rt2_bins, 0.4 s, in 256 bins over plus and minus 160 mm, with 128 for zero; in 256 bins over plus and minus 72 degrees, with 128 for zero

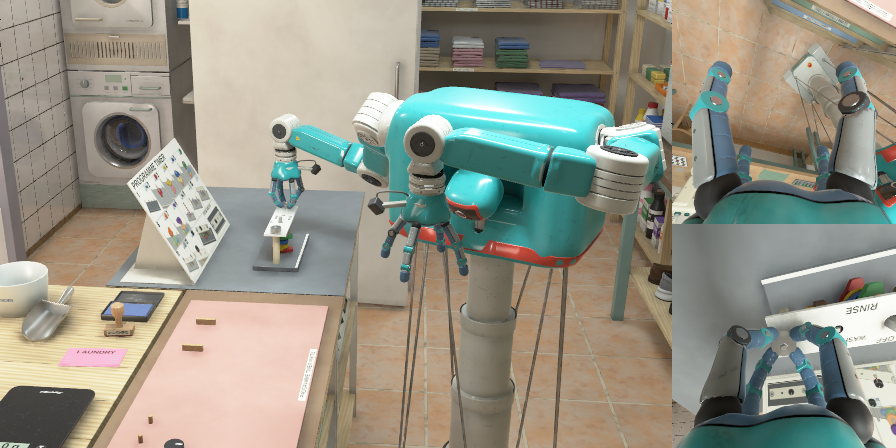R -213 -680 116, -1 0 -100, 85 -52 0, 21, tips 0 -17 122, 18 0 122, 0 17 122, -18 0 122. L 418 24 330, 0 0 -100, 0 -100 0, 126, tips 0 73 123, 73 0 123, 0 -73 123, -73 0 123. Base. Camera 1643 571 902, -81 -47 -35, -51 86 0

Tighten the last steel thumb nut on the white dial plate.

0 128 127 128 127 127 83 242 128 127 129 128 128 128 128 129 129 127 128 129 128 128 128 128 128 128 0 128 128 128 128 128 128 128 128 128 128 128 128 128 128 128
